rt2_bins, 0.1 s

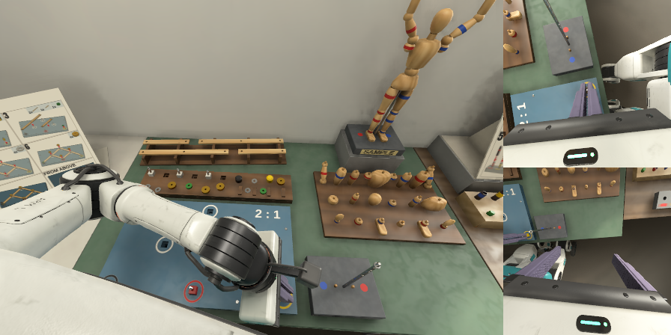R 280 -342 300, 0 0 -100, 0 -100 0, 128. L 242 -25 62, 6 -38 -92, -99 -16 0, 5. Base. Head 16 50. Camera 144 21 564, 62 18 -76, 28 -96 0

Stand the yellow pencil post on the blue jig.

0 128 128 128 128 128 128 0 128 128 128 128 128 118 255 128 128 128 128 128
